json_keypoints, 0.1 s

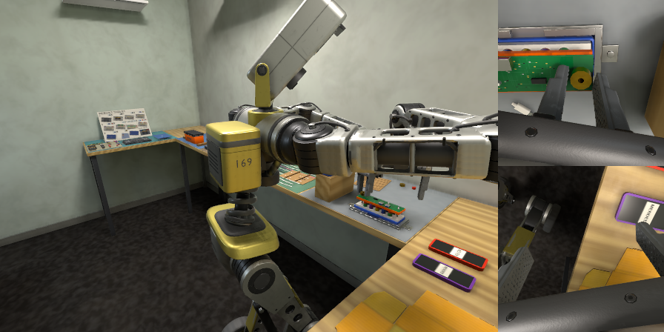R 326 -228 190, 0 -1 -100, 65 -76 0, 110. L 449 -23 77, 0 0 -100, 4 100 0, 27. Base. Camera -287 -638 498, 37 87 -33, 92 -40 -4
{"right": {"points": [326.7, -226.9, 310.4, 283.9, -178.4, 190.2, 369.0, -276.7, 190.6]}, "left": {"points": [448.9, -22.5, 197.3, 450.1, 1.0, 77.3, 448.1, -46.1, 77.3]}, "base": [0.0, 0.0, 0.000]}

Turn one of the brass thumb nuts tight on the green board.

{"right": {"points": [326.7, -227.0, 310.9, 284.0, -178.5, 190.6, 369.1, -276.8, 191.1]}, "left": {"points": [448.8, -22.7, 198.0, 440.0, -0.9, 78.0, 458.1, -44.5, 78.1]}, "base": [0.2, -0.1, 0.000]}
